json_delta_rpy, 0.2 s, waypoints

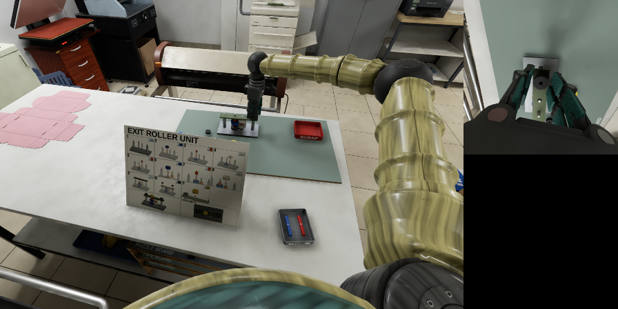R 860 -477 120, 0 0 -100, -69 72 0, 35. Base. Head -24 46. Camera 124 -35 722, 64 -28 -72, -41 -91 0

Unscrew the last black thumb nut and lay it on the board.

{"arm": {"position": {"x": -0.2, "y": 0.7, "z": 0.4}, "rotation": {"roll": -0.4, "pitch": 0.2, "yaw": 0.0}, "grip": 0.00}, "head": {"pan": 0.1, "tilt": 0.0}}
